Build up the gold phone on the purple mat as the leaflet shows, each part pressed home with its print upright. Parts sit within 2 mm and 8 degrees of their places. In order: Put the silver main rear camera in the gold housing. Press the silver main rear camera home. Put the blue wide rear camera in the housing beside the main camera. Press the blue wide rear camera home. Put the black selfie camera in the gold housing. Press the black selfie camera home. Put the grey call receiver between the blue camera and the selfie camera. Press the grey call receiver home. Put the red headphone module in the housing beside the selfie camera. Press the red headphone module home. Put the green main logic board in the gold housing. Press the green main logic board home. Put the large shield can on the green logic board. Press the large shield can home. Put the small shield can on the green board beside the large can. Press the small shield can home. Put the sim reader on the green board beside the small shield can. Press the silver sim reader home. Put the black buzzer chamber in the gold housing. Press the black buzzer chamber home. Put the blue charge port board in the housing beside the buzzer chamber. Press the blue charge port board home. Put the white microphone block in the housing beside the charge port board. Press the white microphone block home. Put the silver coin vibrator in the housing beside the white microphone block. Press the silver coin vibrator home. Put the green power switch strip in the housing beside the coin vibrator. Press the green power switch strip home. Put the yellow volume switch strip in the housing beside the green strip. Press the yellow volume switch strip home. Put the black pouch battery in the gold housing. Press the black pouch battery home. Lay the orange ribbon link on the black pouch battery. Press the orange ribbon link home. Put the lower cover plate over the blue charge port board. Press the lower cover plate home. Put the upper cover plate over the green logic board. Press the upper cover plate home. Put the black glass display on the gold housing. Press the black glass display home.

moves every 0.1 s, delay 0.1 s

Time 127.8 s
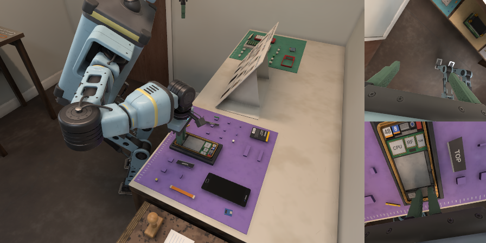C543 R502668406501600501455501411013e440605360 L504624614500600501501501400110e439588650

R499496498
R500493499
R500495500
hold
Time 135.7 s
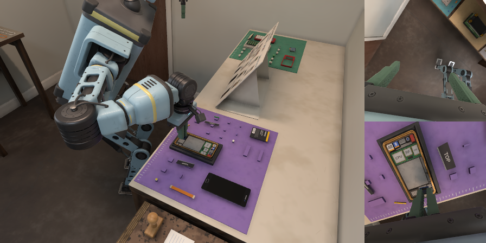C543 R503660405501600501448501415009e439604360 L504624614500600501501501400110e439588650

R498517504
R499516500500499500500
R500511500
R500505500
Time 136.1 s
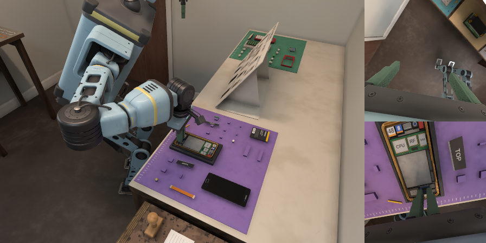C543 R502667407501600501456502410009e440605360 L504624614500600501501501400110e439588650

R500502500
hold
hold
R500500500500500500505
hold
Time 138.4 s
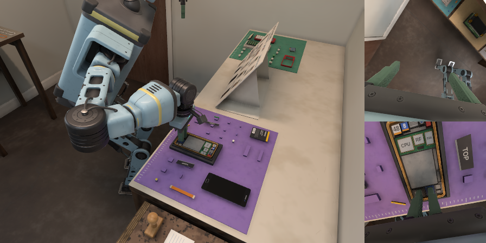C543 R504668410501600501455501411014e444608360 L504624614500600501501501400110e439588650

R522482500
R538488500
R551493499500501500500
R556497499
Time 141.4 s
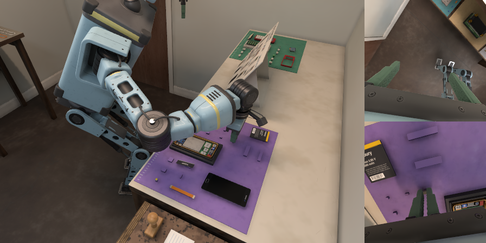C543 R552668409501600501455502411008e483625374 L504624614500600501501501400110e439588650

R488480500
R475487498
R458494495
R444499494
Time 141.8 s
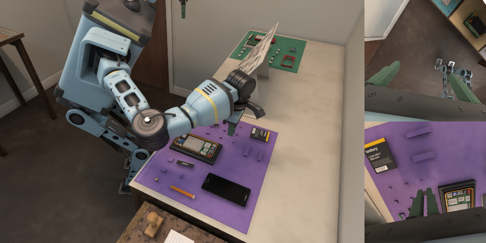C543 R547660408501600501455501411008e479622372 L504624614500600501501501400110e439588650

R439500494500500500496
R438500495
R437500495
R440500495501500501508
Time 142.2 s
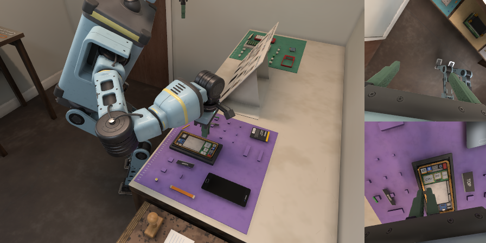C543 R521660406502600500455501411008e457614362 L504624614500600501501501400110e439588650

R452503496
R467507497
R484513498
R495517499
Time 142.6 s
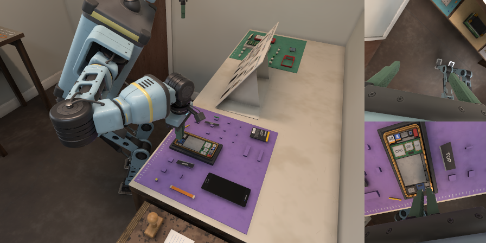C543 R500661404501600501455502411008e436602360 L504624614500600501501501400110e439588650

R499514500500499500500
R501508500
hold
R500501500
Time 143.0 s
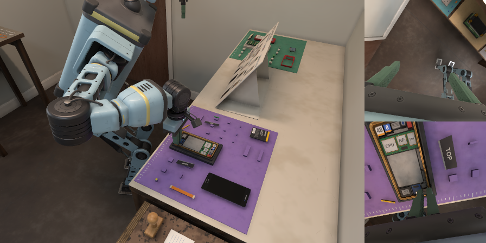C543 R499667404501600501455502411008e435601360 L504624614500600501501501400110e439588650

hold
hold
R500499500
R499498501
R499499501
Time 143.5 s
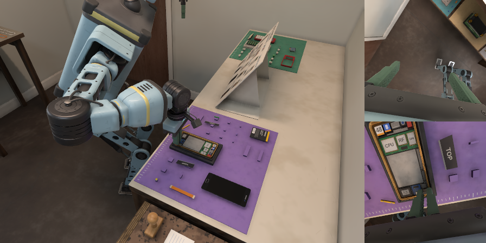C543 R499667404501600501455502411008e435601360 L504624614500600501501501400110e439588650

R500501500
hold
R500501500
hold
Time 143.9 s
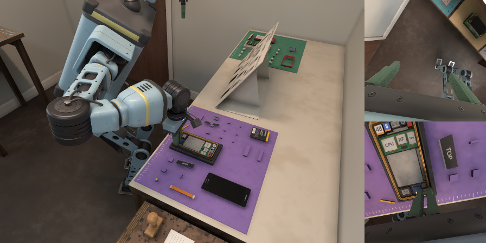C543 R499667404501600501455502411008e435601360 L504624614500600501501501400110e439588650

hold
R500500500500500500510
R500500500500500500505
hold
hold
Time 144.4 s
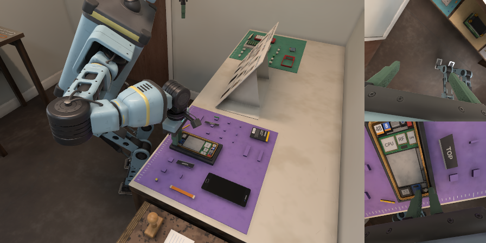C543 R499667404501600501455502411013e435601360 L504624614500600501501501400110e439588650

hold
R500499500
R501498500
R507499503
R512501506
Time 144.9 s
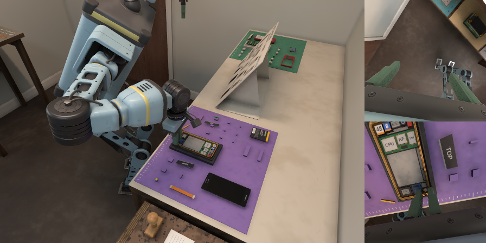C543 R499667404501600501455502411013e435601360 L504624614500600501501501400110e439588650

R508505504
R503508501
R500509500
R499511501
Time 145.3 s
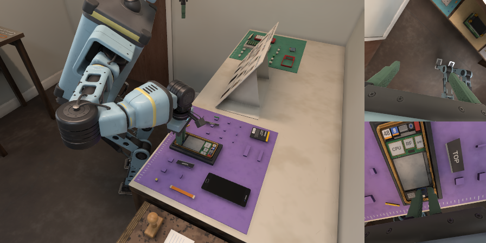C543 R502668405501600501455501411014e439604360 L504624614500600501501501400110e439588650

R499512500
hold
hold
R499500501
R500490501
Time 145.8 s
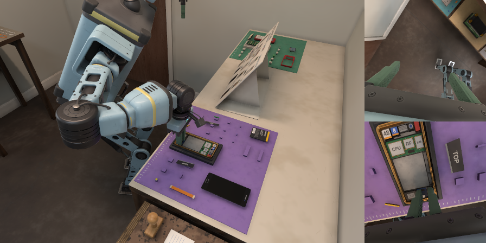C543 R502668405502600500455501411013e439604360 L504624614500600501501501400110e439588650

R503487501
R506490500
hold
R502499500
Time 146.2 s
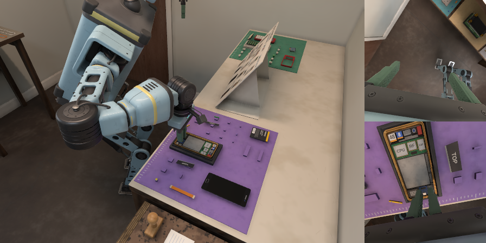C543 R503664406501600501455502411013e440605360 L504624614500600501501501400110e439588650

hold
hold
R498501497500493500519
R497502493500484500500
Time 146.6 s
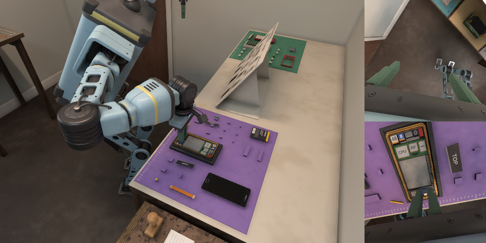C543 R504664406501600501455502411013e441605360 L504624614500600501501501400110e439588650

R495503488500473500500e489497500
R495504485500466500500e485495500
R496503487500470500500
R496503492500479500500
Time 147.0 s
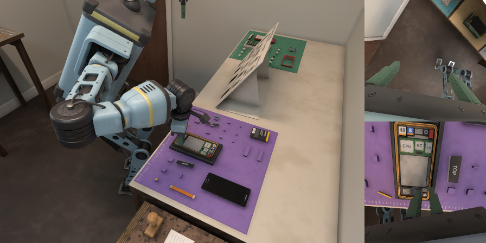C543 R502665401501600501491502400024e436603360 L504624614500600501501501400110e439588650

R499503496500489500500
R499505498
R500505500
R500504500
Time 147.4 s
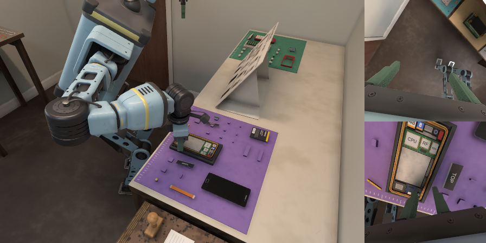C543 R501667398501600501511501401032e434601360 L504624614500600501501501400110e439588650

R500503500
R500503500
hold
hold
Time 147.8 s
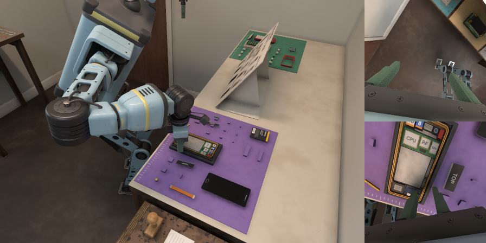C543 R501668398501600501511501401032e434601360 L504624614500600501501501400110e439588650

R499502500500504500500
R498502500499510500500
R497502500499514500500
R496502499500517500500
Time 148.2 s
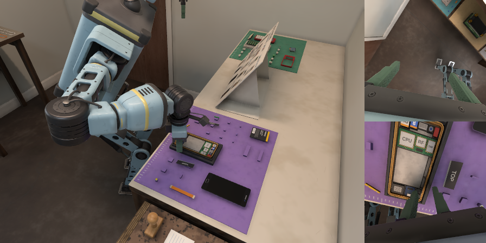C543 R501668398501600501501501400032e434601360 L504624614500600501501501400110e439588650

R496502499500519500500
R496502500500519500500
R496502500500518500500
R496502500500518500500
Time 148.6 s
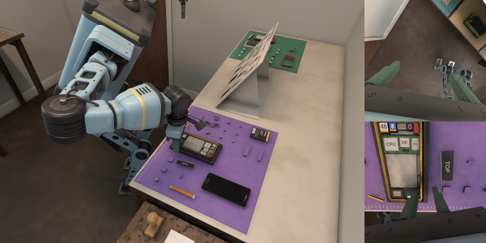C543 R499668398502600501474502403032e432600360 L504624614500600501501501400110e439588650

R496502501500519501500
R496502501500519501500
R496502501500517500500
R497502501500515500500
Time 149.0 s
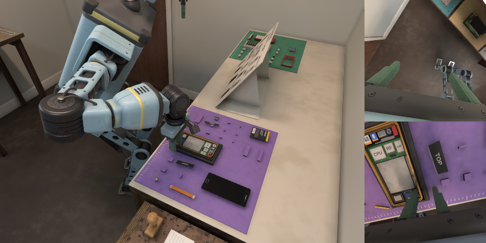C543 R498668399502600501449502414032e431599360 L504624614500600501501501400110e439588650

R497502501500513501500
R498502501500510501500
hold
hold
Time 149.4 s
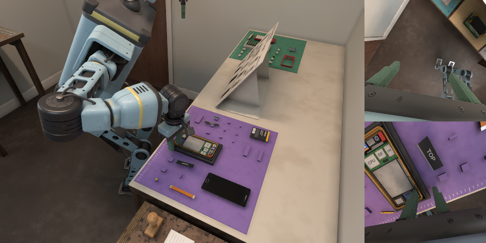C543 R497668399501600501435502424032e430598360 L504624614500600501501501400110e439588650

R500500500
R500498500
R500495500
R500493500500499500500
R503494499500489500500
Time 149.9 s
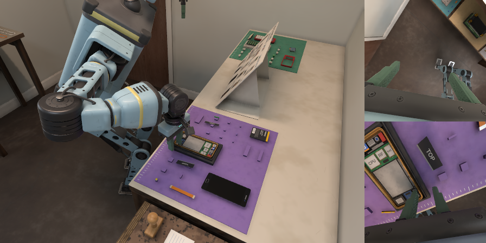C543 R497667399501600501435502424032e430598360 L504624614500600501501501400110e439588650

R506495498500478500500
R507498498500473500500
R506500499500475500500e505506499
R504500499500485500500e503506499
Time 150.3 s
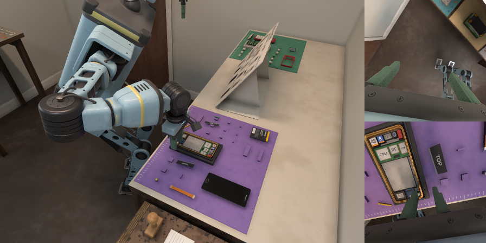C543 R499665398501600501458502409032e431599360 L504624614500600501501501400110e439588650

R501500499500495500500
R500500500
hold
hold
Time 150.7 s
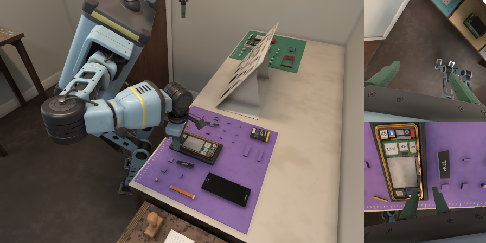C543 R500665398501600501471502404032e432600360 L504624614500600501501501400110e439588650

R499503501500496500500
R497506502500493500500
R498506501500495500500
R499505500
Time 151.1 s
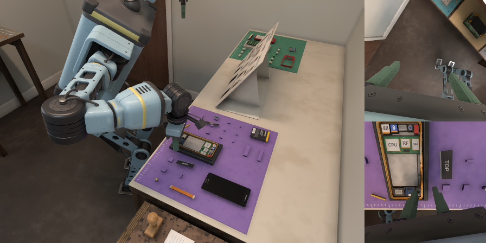C543 R499666399501600501477502403032e432600360 L504624614500600501501501400110e439588650

R500505500
R500504500500501500500
R499502500500505500500
R498502500500510500500
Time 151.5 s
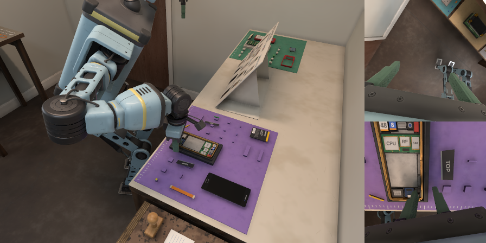C543 R499668399501600502476502403032e432600360 L504624614500600501501501400110e439588650

R497502500500513500500
R497502500500513500500
R497502500499513500500
R497502500499513501500
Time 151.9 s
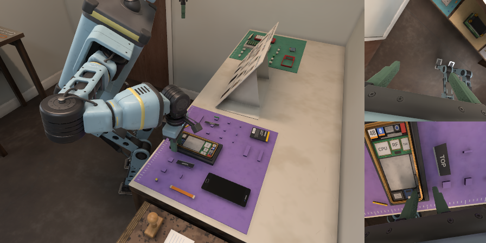C543 R498668399502600502459502409033e431599360 L504624614500600501501501400110e439588650

R497502500500512501500
R497502500500511500500
R498502500500508500500
hold
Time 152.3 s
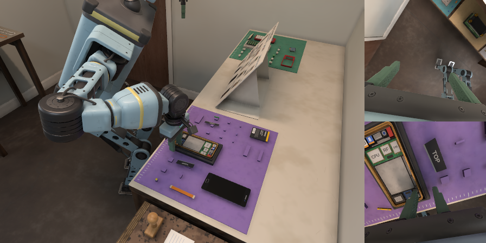C543 R497668399502600501444502417033e431599360 L504624614500600501501501400110e439588650

hold
R499502500500504501500
R498502500500508501500
R498502501500509500500
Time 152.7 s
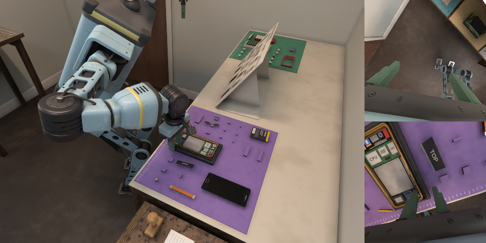C543 R497668399501600502439502420033e430599360 L504624614500600501501501400110e439588650

R499502501499508500500
R499502500499506501500
R499502500500505501500
R500502500
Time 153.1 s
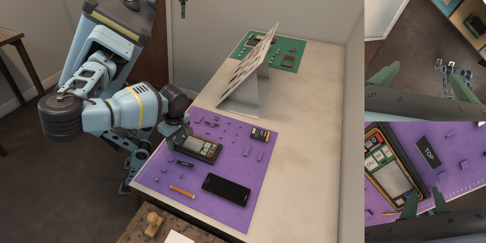C543 R497668399501600501431502427032e430598360 L504624614500600501501501400110e439588650

R500502500500502500500
hold
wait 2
R501502500
R501502501500501500500
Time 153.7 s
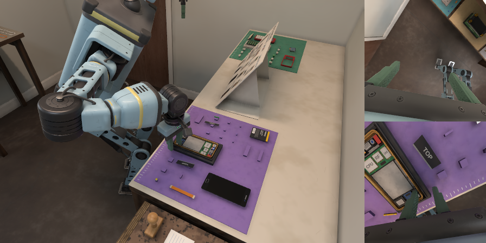C543 R497668399501600501430502429032e430598360 L504624614500600501501501400110e439588650

R501502501500502500500
hold
hold
R500500500
R500497500
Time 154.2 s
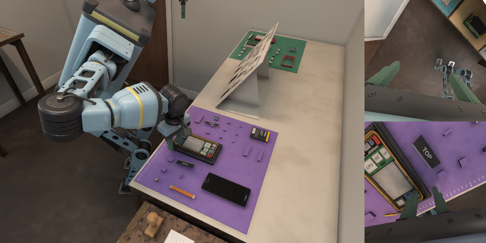C543 R497668399501600501428502430032e431598360 L504624614500600501501501400110e439588650

R500495500
R500494500500499500500
R502495499500491500500
R504496497500483500500
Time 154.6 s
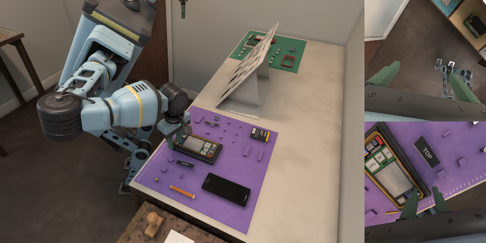C543 R497666399501600501430502428032e430598360 L504624614500600501501501400110e439588650

R505498497500479500500
R505499497500480500500
R503500499500488500500
R501500500500496500500
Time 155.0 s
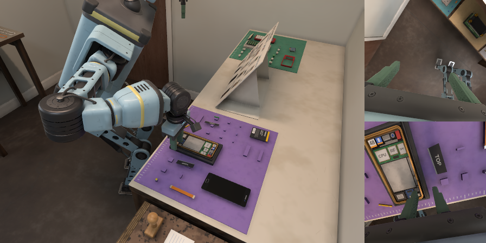C543 R499665398501600502453502412032e431598360 L504624614500600501501501400110e439588650

hold
hold
R499503500500495500500e500504500
R498506501500491500500
